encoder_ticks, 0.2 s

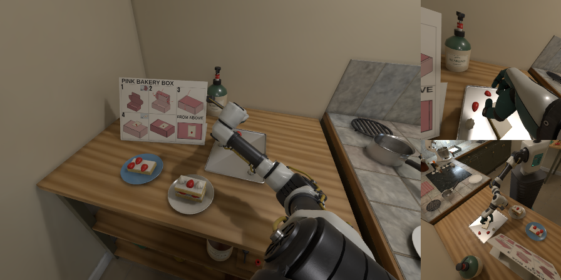R joints 14 51 96 2 -79 89, 489 -619 994, 40 -19 -89, 14 -95 27, 17, tips 17 24 106, 17 70 108, 7 44 75, -10 41 66, -21 39 60. Torso joints 335. Base. Head -45 37. Camera 74 -66 1446, 54 -55 -64, -70 -71 3
2211,2633,3135,2068,1148,3057,17,17,24,106,17,70,108,7,44,75,-10,41,66,-21,39,60,335,0,0,2048,1541,2474

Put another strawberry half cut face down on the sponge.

2228,2630,3058,2075,1150,3131,17,17,25,106,17,69,108,7,44,75,-10,41,66,-22,39,60,335,0,0,2048,1542,2474
